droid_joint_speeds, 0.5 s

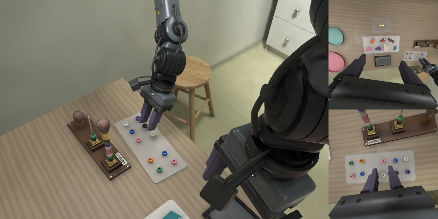R joints -20 43 -44 92 14 -42 -112, 251 -327 71, 38 -14 -91, -35 -94 0, 30. L joints 82 13 -99 75 -68 -2 -61, 535 14 375, 4 -17 -98, -53 -84 12, 94. Torso joints 728. Base. Camera 753 34 759, -60 -36 -71, -52 86 0

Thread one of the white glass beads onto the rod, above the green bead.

[0.05, -0.11, -0.06, -0.20, 0.04, 0.10, -0.02, 0.68, 0.00, 0.00, 0.00, 0.00, 0.00, 0.00, 0.00, 0.00, 0.000, 0.000, 0.000, 0.000]
